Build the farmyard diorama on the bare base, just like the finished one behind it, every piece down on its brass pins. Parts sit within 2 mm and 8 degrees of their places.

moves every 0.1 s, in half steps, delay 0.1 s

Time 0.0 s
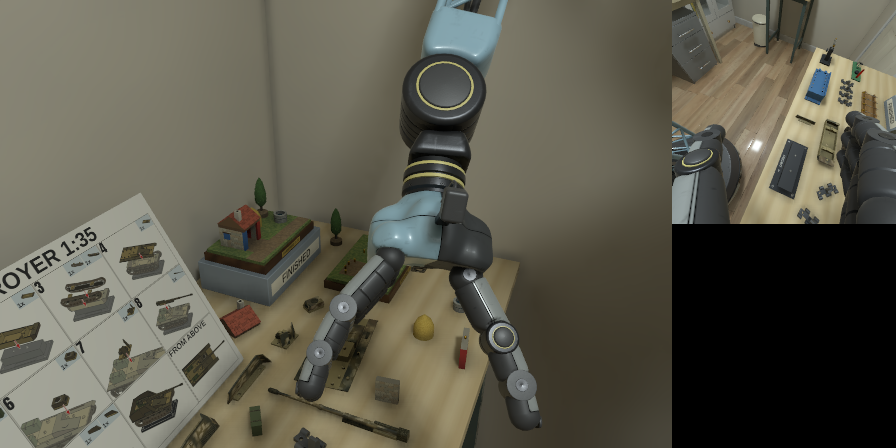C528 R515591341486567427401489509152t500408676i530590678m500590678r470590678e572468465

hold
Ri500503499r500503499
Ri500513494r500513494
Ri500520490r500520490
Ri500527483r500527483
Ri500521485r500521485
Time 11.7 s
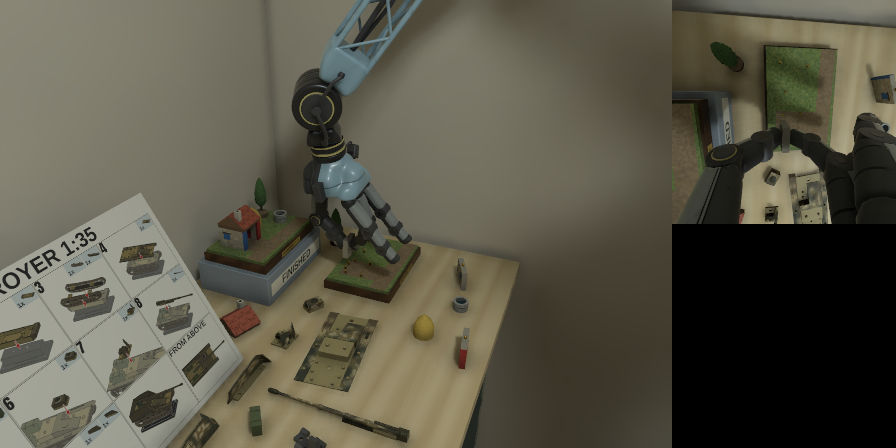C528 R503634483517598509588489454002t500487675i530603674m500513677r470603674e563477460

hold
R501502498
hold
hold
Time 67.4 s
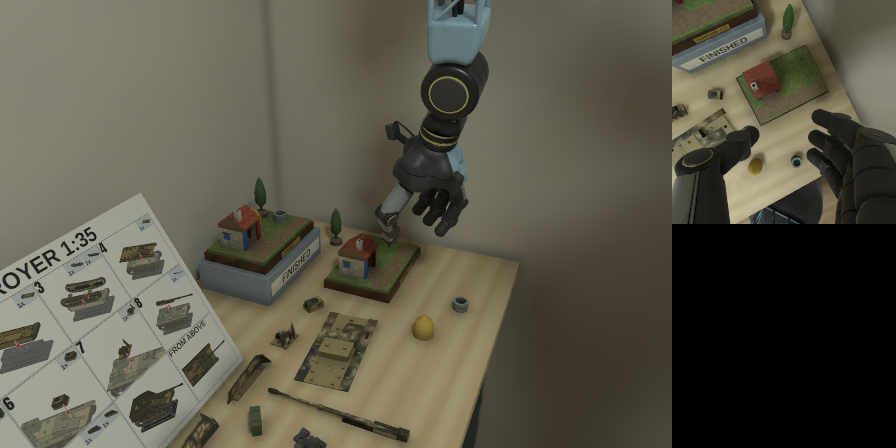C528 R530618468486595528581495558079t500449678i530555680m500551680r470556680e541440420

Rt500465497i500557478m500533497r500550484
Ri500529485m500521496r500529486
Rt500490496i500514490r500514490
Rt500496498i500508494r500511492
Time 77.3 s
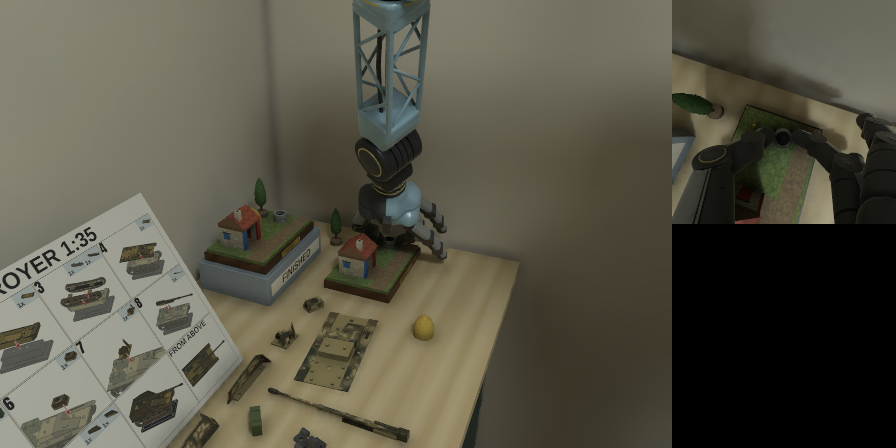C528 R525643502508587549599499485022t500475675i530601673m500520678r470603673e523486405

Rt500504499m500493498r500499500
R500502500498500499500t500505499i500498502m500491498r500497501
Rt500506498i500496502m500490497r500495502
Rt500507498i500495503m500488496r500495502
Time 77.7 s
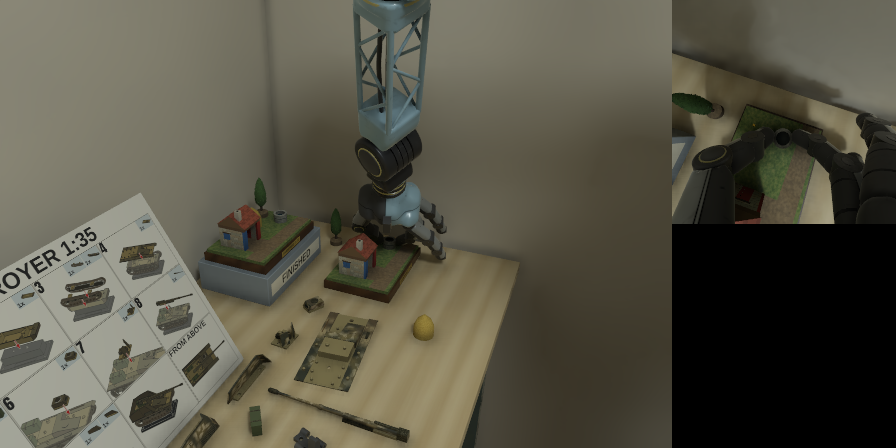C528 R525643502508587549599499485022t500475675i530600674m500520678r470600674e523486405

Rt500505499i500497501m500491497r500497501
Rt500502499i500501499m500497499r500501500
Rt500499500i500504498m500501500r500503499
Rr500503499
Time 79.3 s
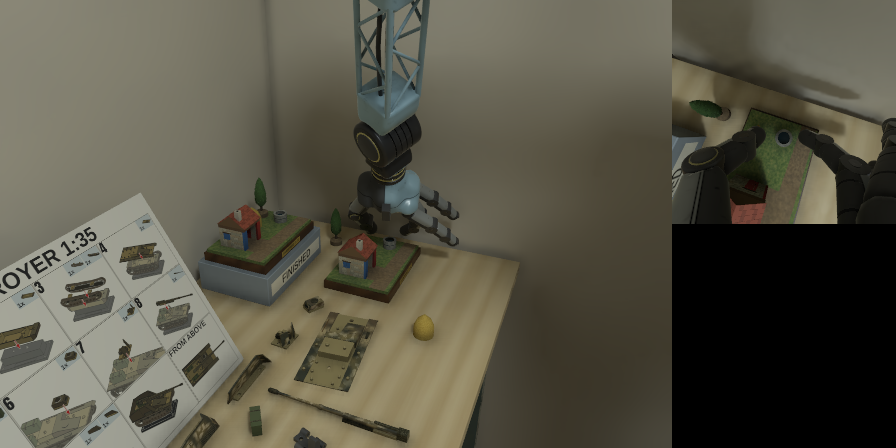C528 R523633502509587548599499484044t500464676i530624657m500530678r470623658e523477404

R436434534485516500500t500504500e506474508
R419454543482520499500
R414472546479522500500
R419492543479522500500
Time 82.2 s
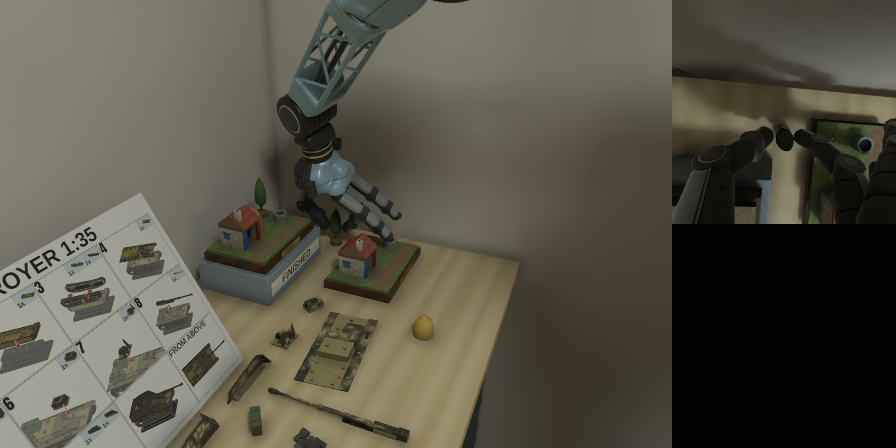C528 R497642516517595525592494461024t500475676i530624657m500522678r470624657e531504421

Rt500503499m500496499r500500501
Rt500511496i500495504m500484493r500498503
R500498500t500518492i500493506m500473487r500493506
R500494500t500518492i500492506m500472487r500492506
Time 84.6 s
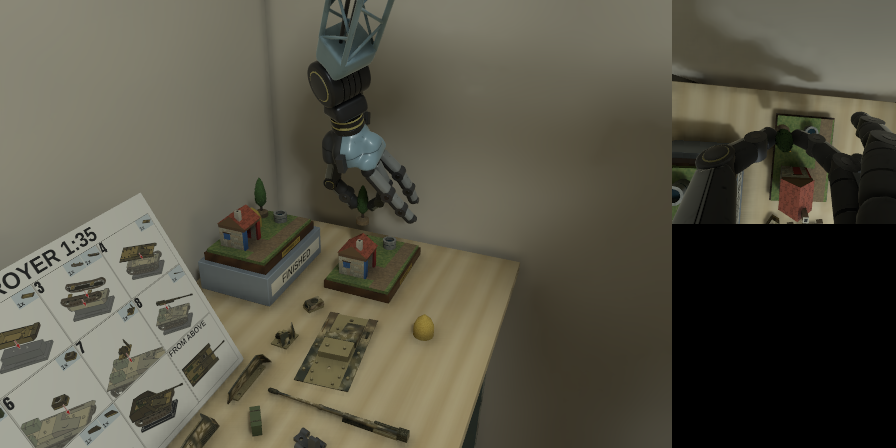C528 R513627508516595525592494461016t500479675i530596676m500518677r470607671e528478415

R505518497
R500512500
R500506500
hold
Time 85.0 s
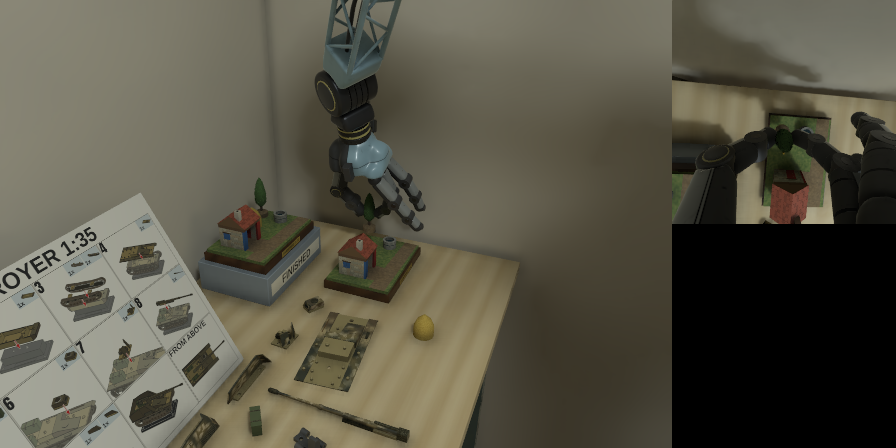C528 R514630508517595525592494461016t500479675i530596676m500518677r470607671e528480416

R500502500
R500502500
hold
hold
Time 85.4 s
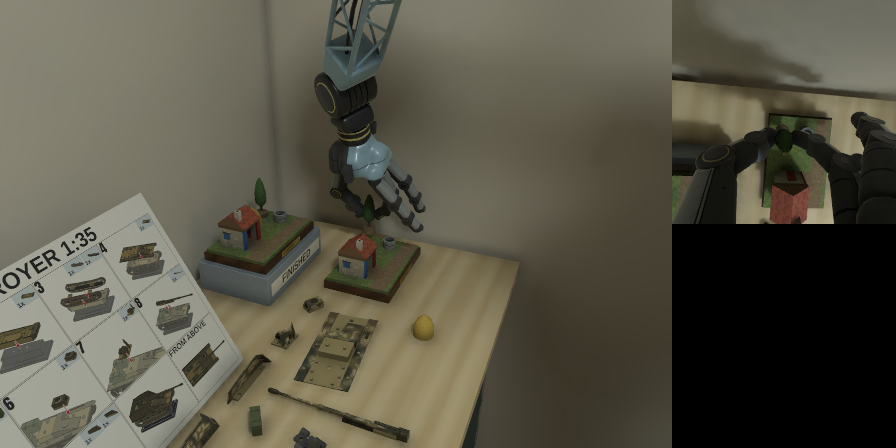C528 R514631508517595524592493461016t500479675i530596676m500518677r470607671e528481416

R500504500
R500510500
R500512500502500499500
R500510500
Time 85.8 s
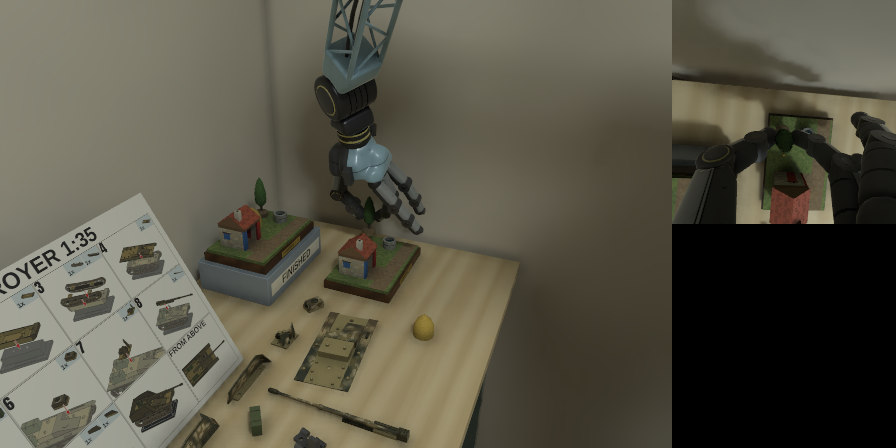C528 R514633508517595525592493461016t500479675i530596676m500518677r470607671e527482415

R500508500
R502508501
R502510501
R502510501
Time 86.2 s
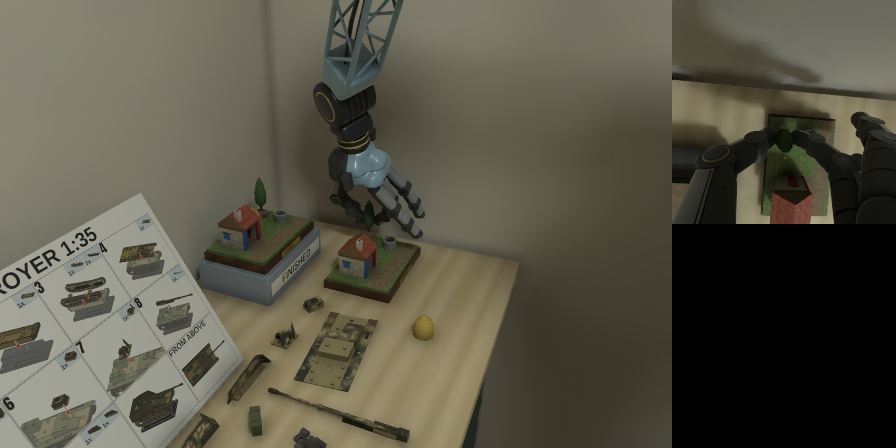C528 R514635508518595526592493461016t500479675i530596676m500518677r470607671e527484415

R502510501
R500510500
R500508500
hold
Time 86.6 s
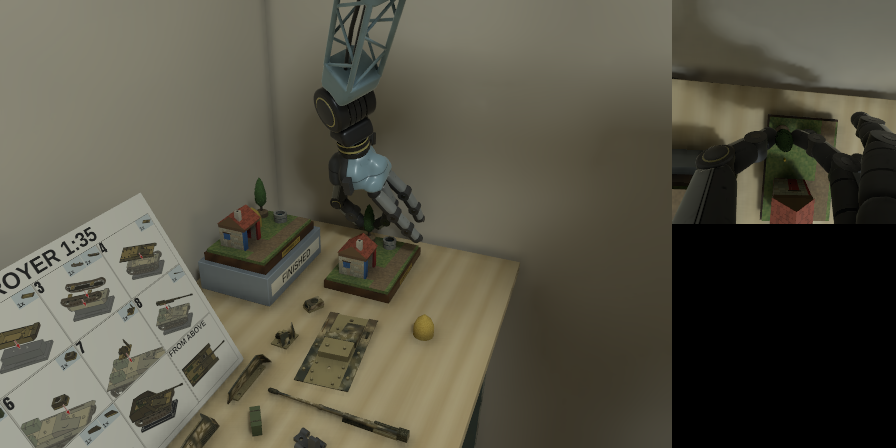C528 R514637508518595525592493461016t500479675i530596676m500518677r470607671e527486416

hold
Rt500514495i500499500m500478491r500501499
Rt500505498m500492497r500501500
Rt500499500i500501500m500500501r500501500
Ri500501500m500501500
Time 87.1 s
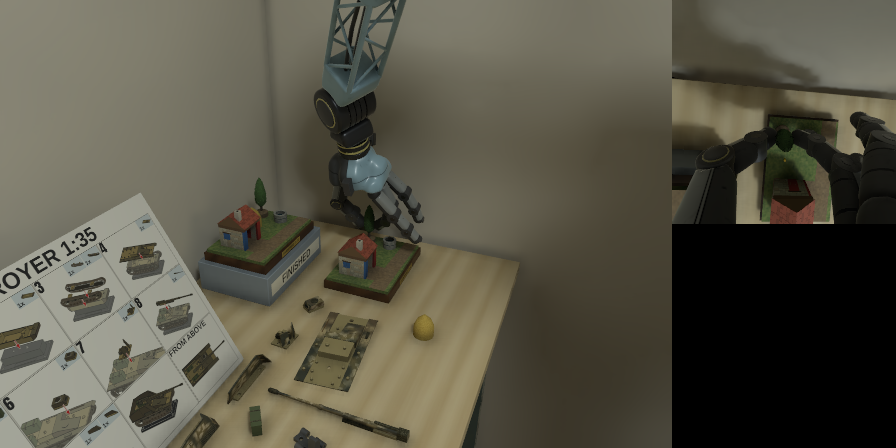C528 R514637508518595526592493461018t500479675i530595676m500520677r470606671e527486416

Rt500499500
Rt500499500m500500499
Rt500497500m500502499
Rt500496500
Rt500497500m500502500
Ri500512494m500502501r500508494
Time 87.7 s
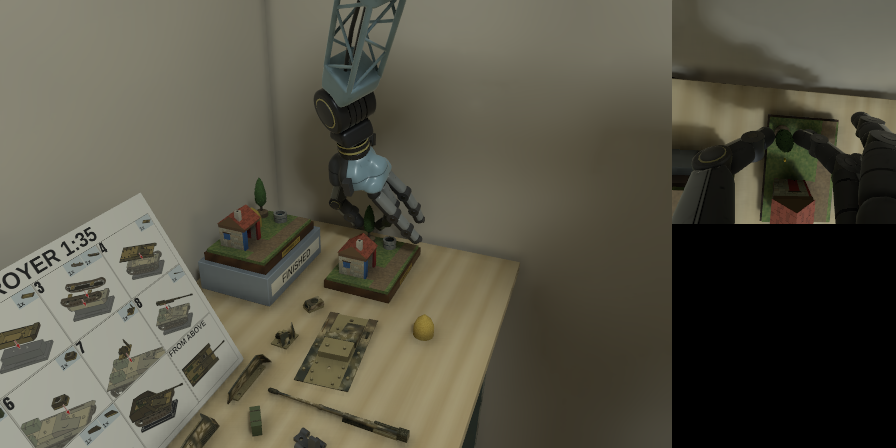C528 R514637508518595526592493461025t500474675i530596676m500522677r470606672e527486416

R500498500t500499500i500517490m500503501r500507495
R500488500t500499501i500520487r500513491
R501472496t500497501i500515489m500503501
R504452485500496500500t500494501i500512491m500506501r500508494
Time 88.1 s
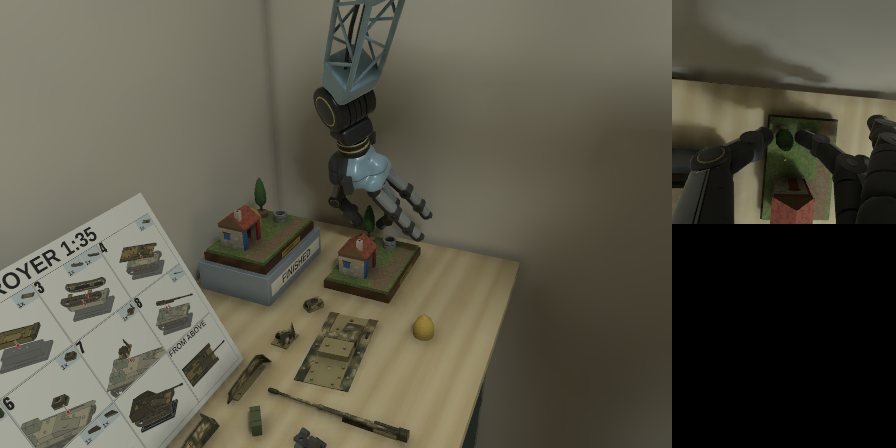C528 R514634508517595526592494461029t500473676i530616663m500525678r470615666e527484415

R511442468502494499500t500491500m500509500r500505496
R517444442507488498500t500490500i500504496m500510500r500505496
R524458417509484498500r500505496
R528472404511480497500r500505495
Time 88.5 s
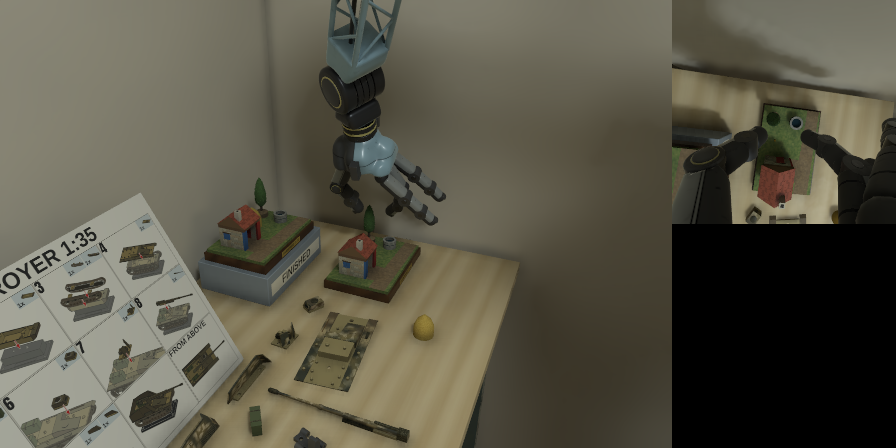C528 R517623496515594531595495469049t500463676i530623658m500535678r470620661e525468405

R528484402511480497500i500502499r500504496
R529492400511480497500i500501500r500505496
R529496400511480499500r500505496
R529500400511480499500i500499501
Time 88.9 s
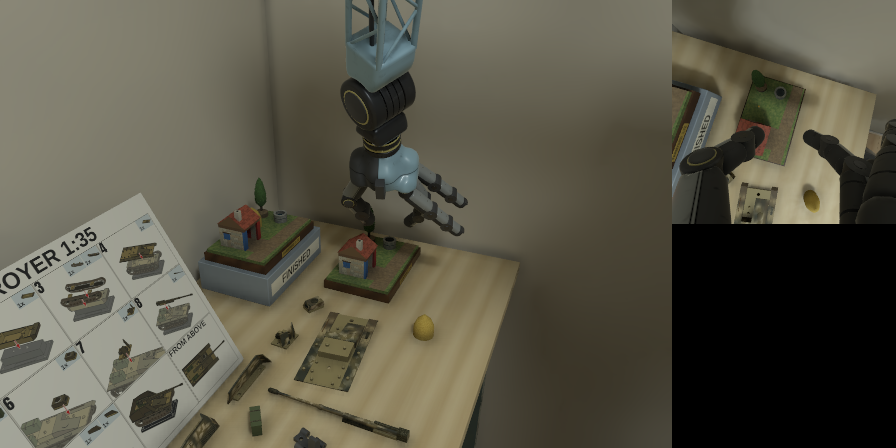C528 R523620475510591541599496484052t500462676i530625657m500536678r470624658e522458388

R529504400511480499500
R529508400513480499500
R529514400512480501500e489508416
R530522404510480501500
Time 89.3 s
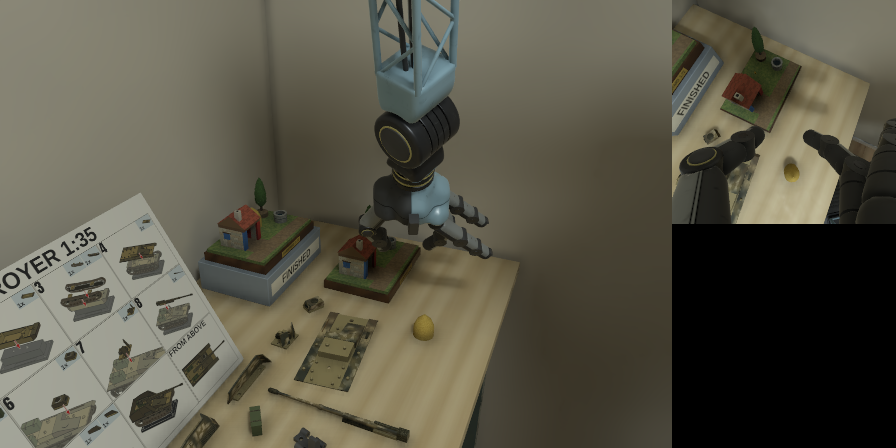C528 R529622454503587550600497500052t500462676i530625657m500537678r470623658e520456372

R526534410510482501500
R522550431508486500500
R516562453506490502500
R509558478e490562478
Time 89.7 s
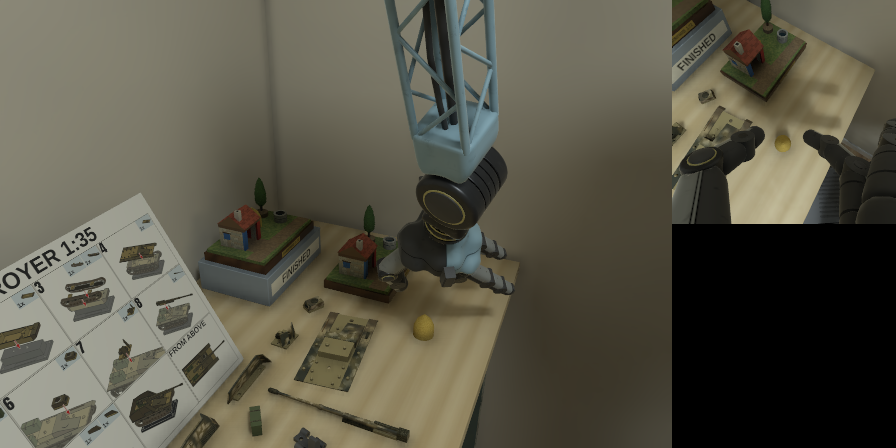C528 R533632438496583555599498511052t500462676i530625657m500537678r470623658e518468359

R502546492
R501526498
R500510500
hold
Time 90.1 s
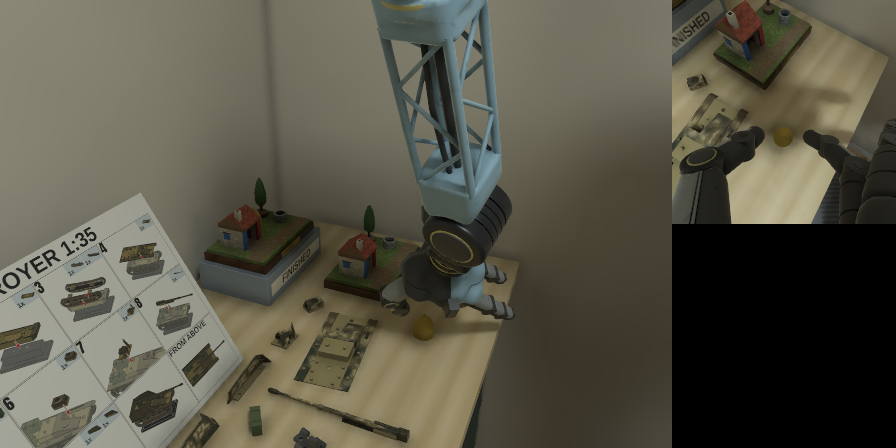C528 R533638437496583555599498511052t500462676i530625657m500537678r470623658e517475358

hold
R500508500t500502500m500498500
R499520502t500503499i500499500m500495499r500501499
R501534502t500501500i500500499m500499500
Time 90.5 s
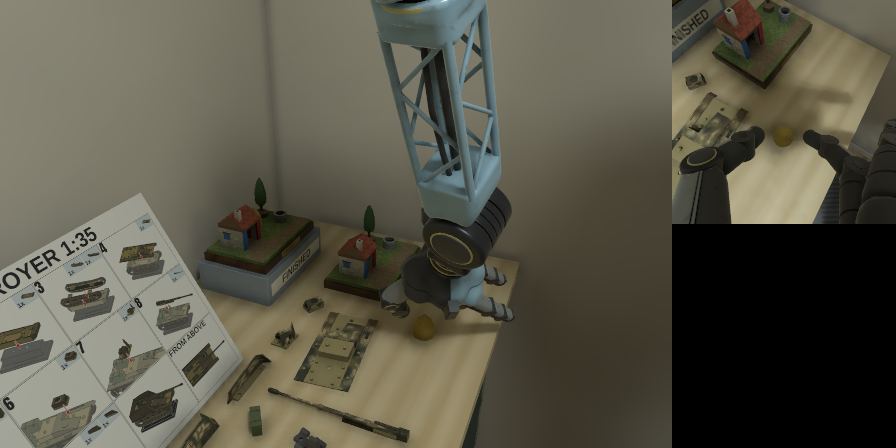C528 R534640437496583555599498511049t500463676i530624658m500535678r470623658e516476358

R499540502t500501500m500499500r500502498
R502538501i500503497m500501500
R500528500i500503497
R500518500i500503497
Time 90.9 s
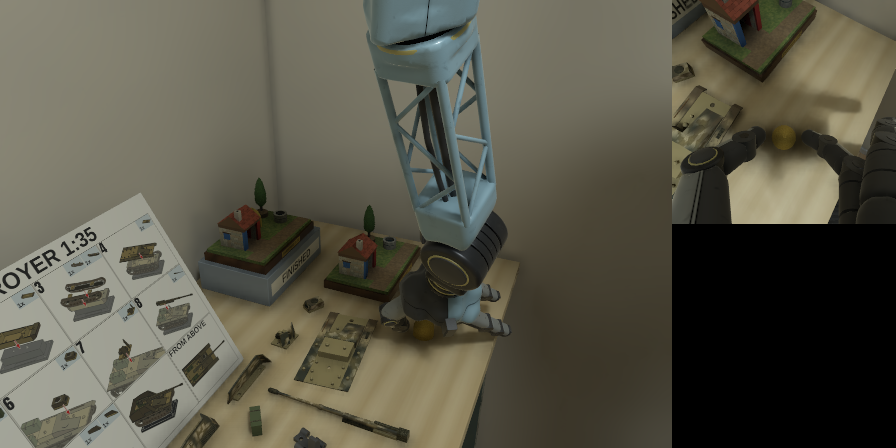C528 R533648438496583555599498511048t500463676i530620661m500534678r470623659e516484359

R500510500i500503497
Ri500503497e500508494
Rt500501500i500506494m500499500r500502498
Rt500504500m500495500
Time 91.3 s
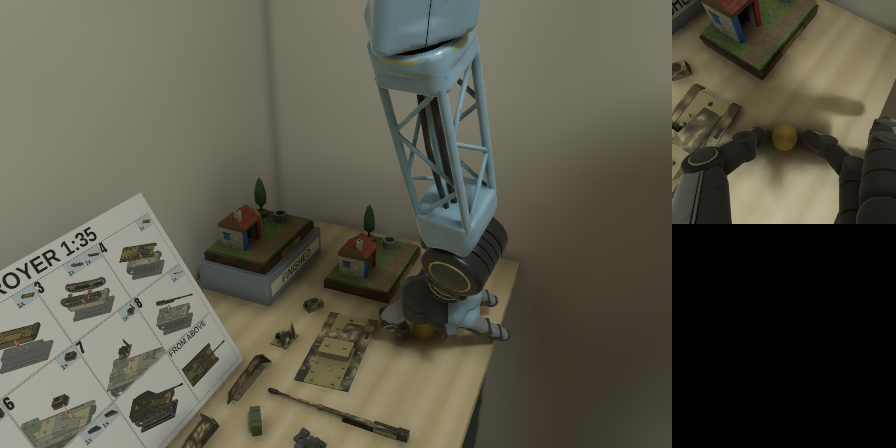C528 R533649438495583555599499511047t500464675i530618663m500534678r470623659e516485359

Rt500508500i500507494m500492500
Rt500501500m500498500
Rt500509498i500503498m500488496r500500499
R504506499499500496500t500518495i500497502m500476491r500497503
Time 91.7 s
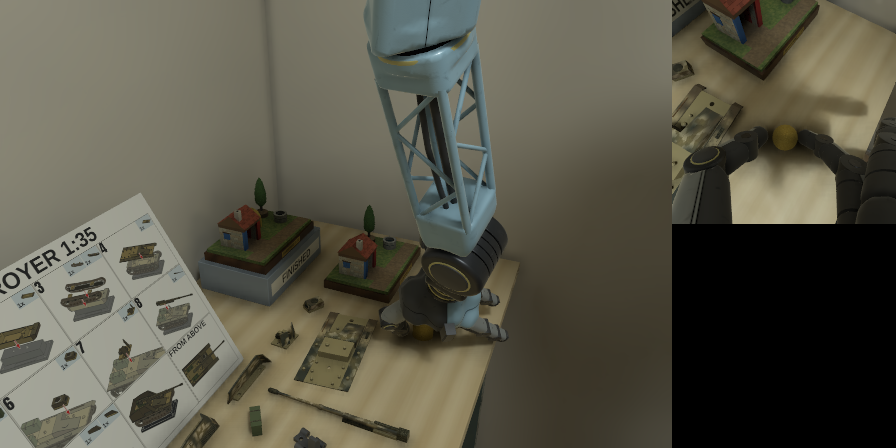C528 R533649438494583555599499511038t500466675i530623659m500527677r470621660e516485359

Rt500525492i500492506m500468487r500494505
Ri500492506m500475490r500493505
R506504500t500523493i500492506m500474490r500493505
R506500502i500492505r500493505
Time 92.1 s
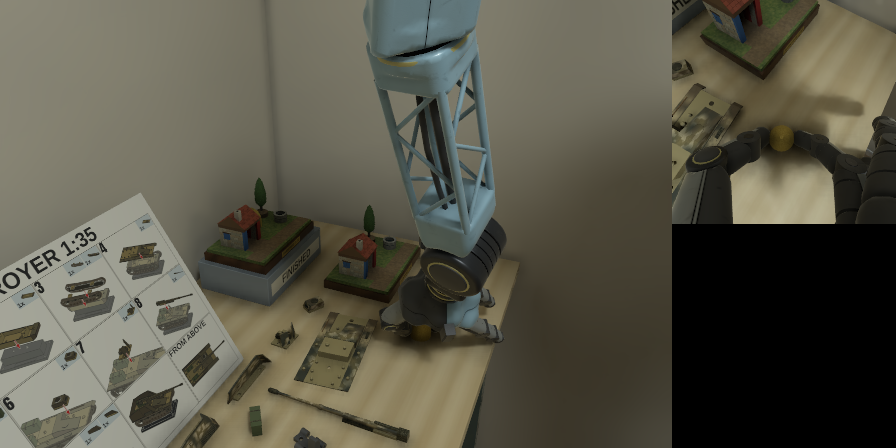C528 R533649438495583555599498511028t500471674i530614666m500522675r470615665e516485359

R502494501i500492505m500473489r500492505
R500482500t500520493i500492505m500471487r500492505
R500472500t500517495i500492505m500473489r500492505
R502472501t500516495i500492505m500475490r500492505
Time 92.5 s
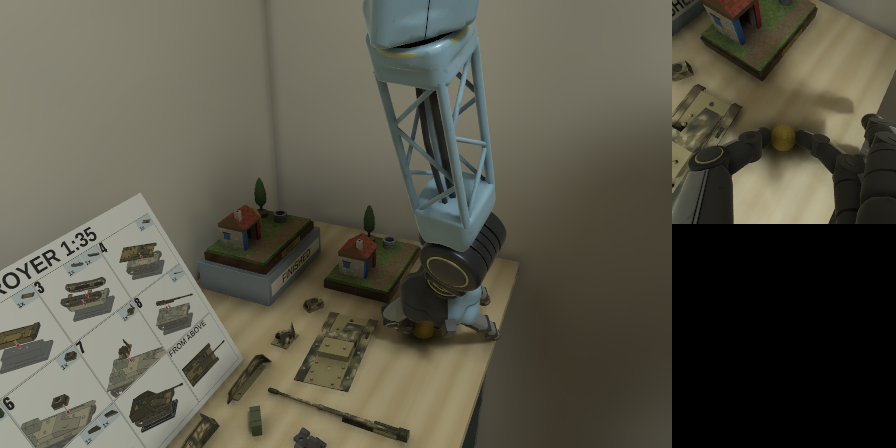C528 R533645438496583555599498511028t500472675i530604672m500523676r470606671e516481359

R502476501t500510497i500492504m500483494r500492504
R500484500t500507498m500489496r500495502
R500492500r500497501
Rt500507498i500497501r500497501
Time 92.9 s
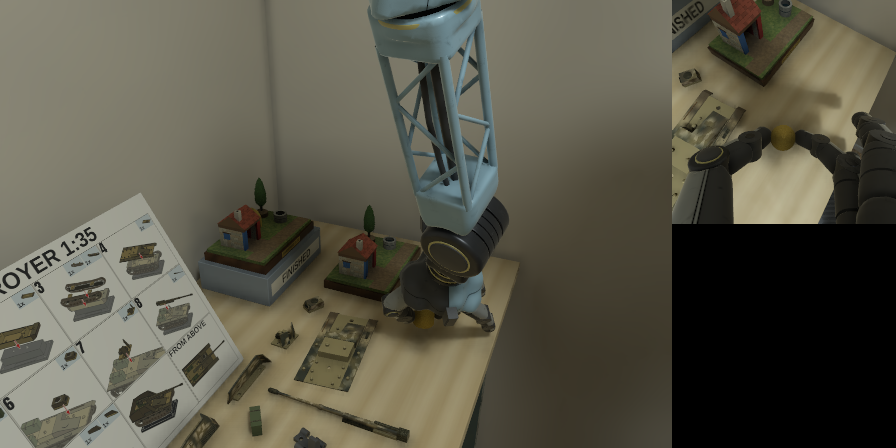C528 R533642438496583555599497511029t500472675i530596676m500524676r470598675e516478359

Rm500488496r500496502
hold
hold
R500486500
R499470502
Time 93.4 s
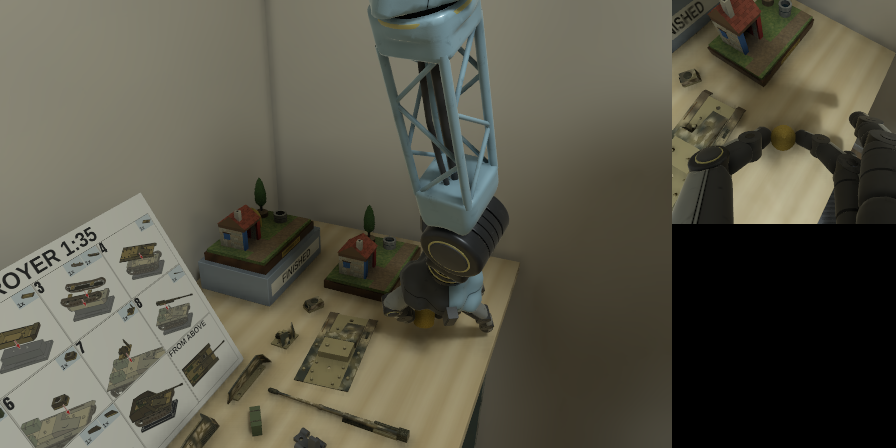C528 R534642438496583555599497511029t500472675i530594677m500524676r470594677e516477359

R498448508e507452498
R495432517500502500500e510436501
R486428540500506500500e511434512
R478436562500508500500t500509498i500501500m500485495
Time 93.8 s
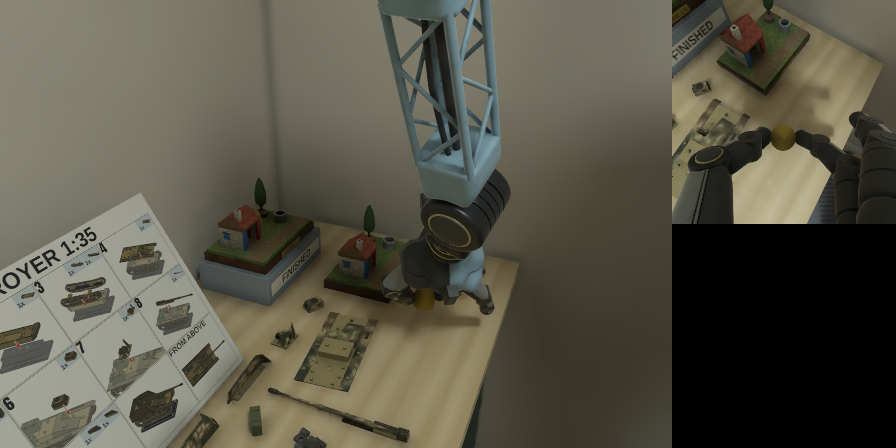C528 R532630440496583555599498510029t500472675i530594677m500524676r470594677e518464360

R468452580500510500500t500507498m500487496
R464468589500512500500
R462480595500512500500
R464490596502512501500m500488496
